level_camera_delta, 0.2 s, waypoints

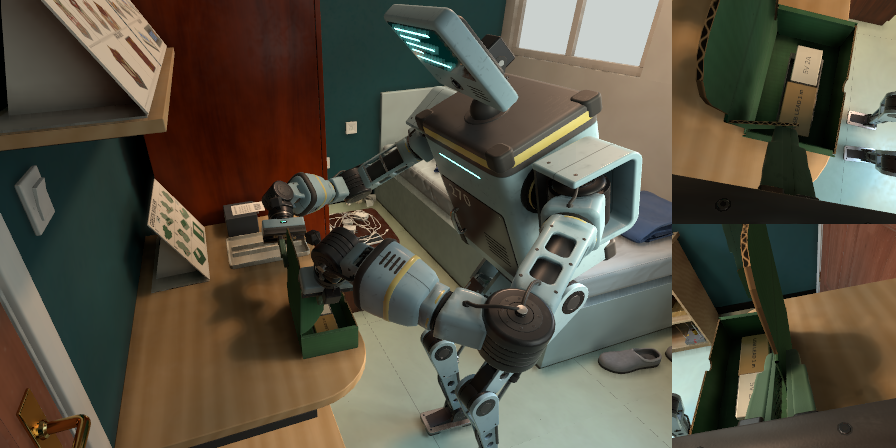R -138 602 888, 20 47 -86, -96 -8 -27, 6. L -49 591 723, -18 87 46, 96 6 27, 0. Base. Camera 1517, -1 49 87, 100 3 0

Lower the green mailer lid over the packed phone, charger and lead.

R514503503495500517494 L514508506497500514500 B500500500
